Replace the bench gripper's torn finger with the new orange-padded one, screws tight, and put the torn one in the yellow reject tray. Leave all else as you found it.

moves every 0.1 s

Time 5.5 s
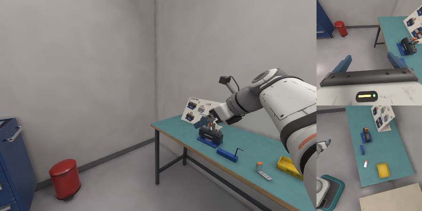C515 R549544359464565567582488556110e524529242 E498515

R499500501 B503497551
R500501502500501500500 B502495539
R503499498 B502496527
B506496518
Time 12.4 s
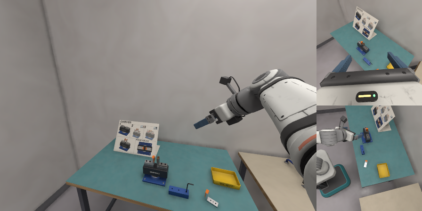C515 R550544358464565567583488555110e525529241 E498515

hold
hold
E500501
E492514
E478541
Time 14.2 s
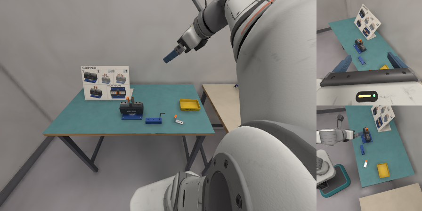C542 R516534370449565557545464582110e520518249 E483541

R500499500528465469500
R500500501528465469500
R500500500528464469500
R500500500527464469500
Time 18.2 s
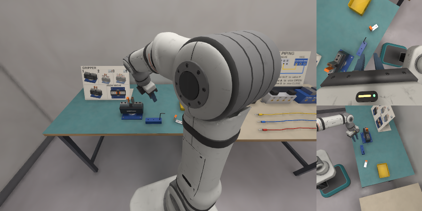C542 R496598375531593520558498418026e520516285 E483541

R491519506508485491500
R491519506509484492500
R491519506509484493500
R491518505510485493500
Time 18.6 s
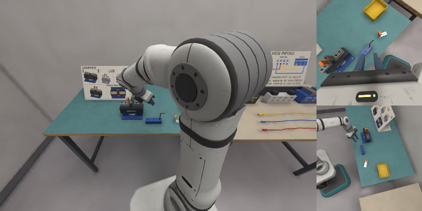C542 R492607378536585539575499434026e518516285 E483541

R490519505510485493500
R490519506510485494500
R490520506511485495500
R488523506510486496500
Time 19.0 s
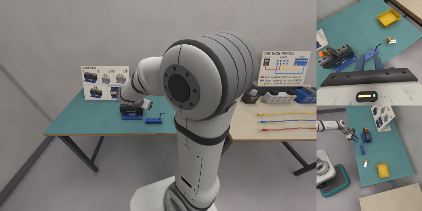C542 R488615381532573560588500452026e516517287 E483541

R487525505509487496500
R489521504506492498500
R493515502502497500500
R497507501
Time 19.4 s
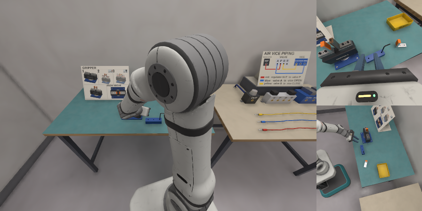C542 R484624382527567569593500464026e510519292 E483541

R499502500
hold
hold
R506502502496506501500
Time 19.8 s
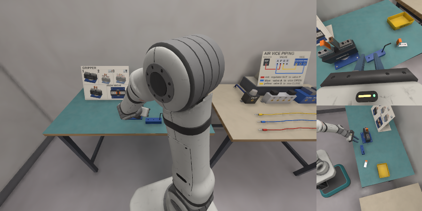C542 R483625382527567569593500464026e510519292 E483541

R512503503491512503500
R513504504490515505500
R513504504490515506500
R514504503490515506500
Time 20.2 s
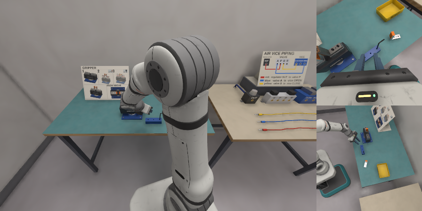C542 R489627384535579551582500443026e510520296 E483541

R513503503491515506500
R512503503491515506500
R511504504491515507500
R512504504492514508500
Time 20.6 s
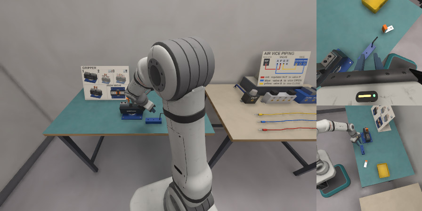C542 R494629385535588532568499426026e510521301 E483541

R512503503493514508500
R511502503493515508500
R510503504493515509500
R510504504494515510500
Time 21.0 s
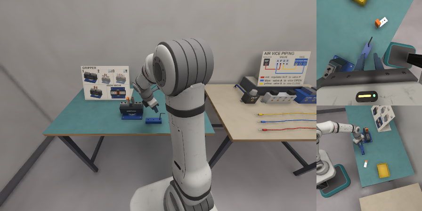C542 R499630387528595515550499413026e512522305 E483541

R510503504495515510500
R510502504495514510500
R510502505496514510500
R510503505496515510500
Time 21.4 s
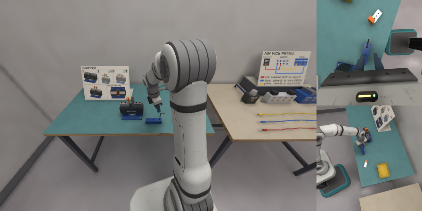C542 R503631388515599504530499405026e515523310 E483541

R509503505497515510500
R509503505497514511500
R509504505498514511500
R508508505499514510500
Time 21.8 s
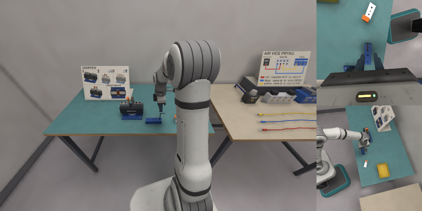C542 R507633391499600499508499400026e519524313 E483541

R506512505499512509500
R503513503499507506500
R500512501
R499508499
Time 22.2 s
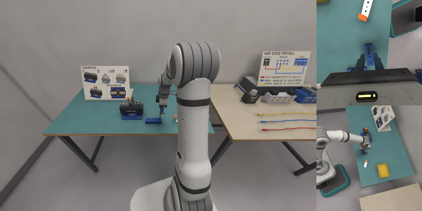C542 R508638392492600498499498400026e521526317 E483541

hold
hold
hold
R499504501501500500500
R498509502
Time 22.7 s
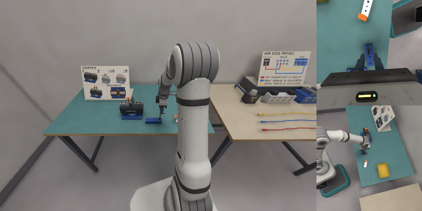C542 R508639392492600499500499400026e521526317 E483541

R498515501
R498520500
R498523500
R498522500
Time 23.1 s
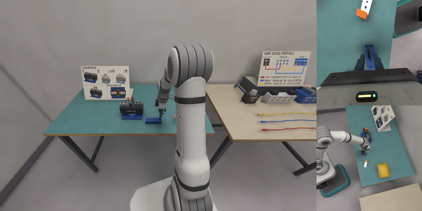C542 R507647392492600499500499400026e520529322 E483541

R499517500
R499510500
R500505500
hold
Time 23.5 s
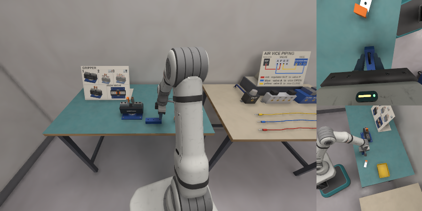C542 R506653392492600499500499400026e519530325 E483541

hold
R500499500500500500474
hold
hold
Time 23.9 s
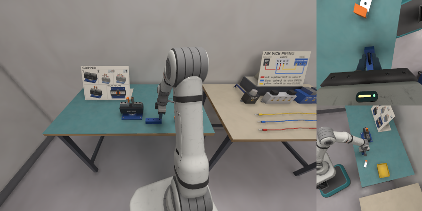C542 R506653392492600499500499400013e519530325 E483541

hold
hold
hold
hold
hold
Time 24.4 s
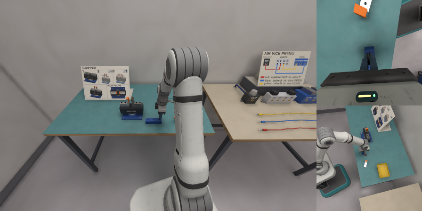C542 R506653392492600499500499400004e519530325 E483541

R501488499
R502476499
R503469499
R503468499
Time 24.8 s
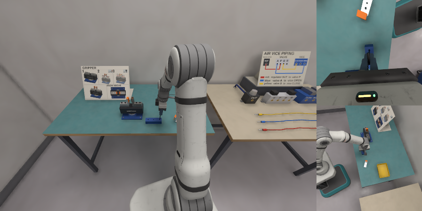C542 R507643392492600499500499400004e520527320 E483541

R502464499
R502463498
R502476498
hold
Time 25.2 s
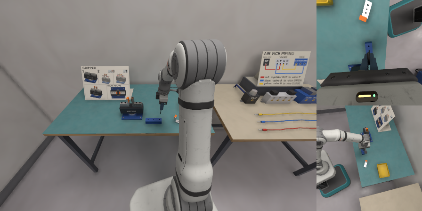C542 R508630391492600499500499400004e522524313 E483541

hold
hold
R500499500499522500500
R500500500497545500500
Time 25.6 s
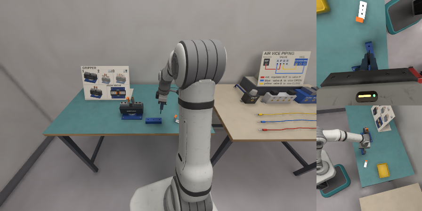C542 R508631392492600499477498403004e522524313 E483541

R500500500496554500500
R500500500496554500500
R500500500496554500500
R500500500496554500500
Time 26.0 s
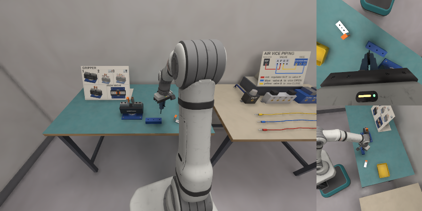C542 R508631392492600499414493450004e522524313 E483541

R500500500496554500500
R500499500496555500500
R500499500496555500500
R500500500496554501500
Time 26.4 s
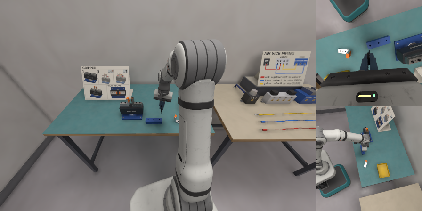C542 R508631392493600499405493529004e522524313 E483541

R500500500496554501500
R500500500496555500500
R500500500496555500500
R498499501496552500500
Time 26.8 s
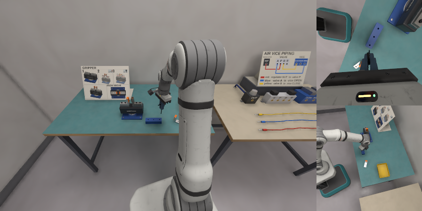C542 R508631392492600499456497590004e522524313 E483541

R487494507498539499500
R475488514500526499500
R469486518500519498500
R470486519500518498500
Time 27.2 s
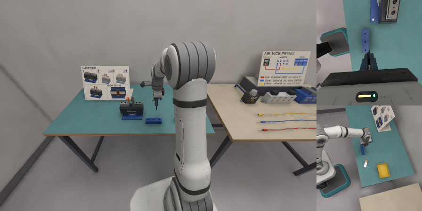C542 R497626398495600500494499600004e518525315 E483541

R470486519500518499500
R469486518500518499500
R469486518500518498500
R469487518499518498500
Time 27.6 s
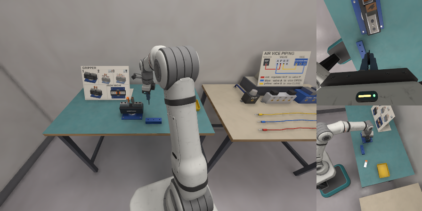C542 R484620406499600501521500598004e512529321 E483541

R470487517499518499500
R470487517499518499500
R471492516499517499500
R474500515500515499500
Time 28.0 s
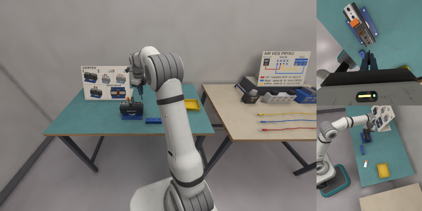C542 R472616414501600499546501589004e505535328 E483541

R485507509500509500500
R496510503
R501507500
hold
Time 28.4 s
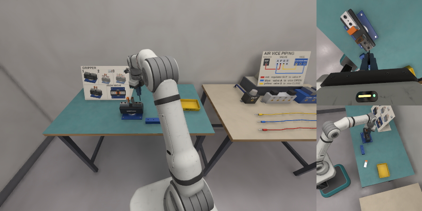C542 R469619415501600499550501586004e502538332 E483541

hold
hold
R498505500
R495510500
R496510500
